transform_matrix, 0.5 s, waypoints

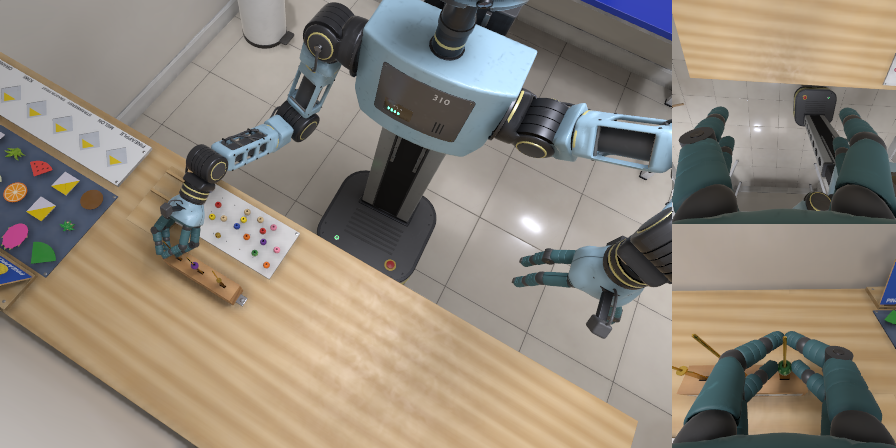R 594 -363 128, 84 -5 -54, -5 -100 0, 0, tips 19 -7 131, 19 8 131, -19 16 131, -19 -14 131. L 404 342 456, 0 0 -100, 0 -100 0, 112, tips 19 66 131, 19 -66 131, -19 -66 131, -19 66 131. Base. Camera 716 68 1078, -36 -12 -93, -47 88 6
right matrix: 0.541 -0.053 0.840 0.594 -0.028 -0.999 -0.045 -0.363 0.841 0.001 -0.541 0.128; gripper: 0.000; thumb: 0.019 -0.007 0.131; index: 0.019 0.008 0.131; middle: -0.019 0.016 0.131; ring: -0.019 -0.014 0.131
left matrix: 1.000 0.002 -0.002 0.404 0.002 -1.000 -0.001 0.342 -0.002 0.001 -1.000 0.456; gripper: 0.112; thumb: 0.019 0.066 0.131; index: 0.019 -0.066 0.131; middle: -0.019 -0.066 0.131; ring: -0.019 0.066 0.131
base: 0.000 0.000 0.000

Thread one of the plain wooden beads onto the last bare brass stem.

right matrix: 0.559 -0.010 0.829 0.541 -0.002 -1.000 -0.011 -0.355 0.829 0.004 -0.559 0.125; gripper: 0.021; thumb: 0.019 -0.019 0.131; index: 0.019 0.019 0.131; middle: -0.019 0.019 0.131; ring: -0.019 -0.020 0.131
left matrix: 1.000 0.002 -0.002 0.404 0.002 -1.000 -0.002 0.342 -0.002 0.002 -1.000 0.456
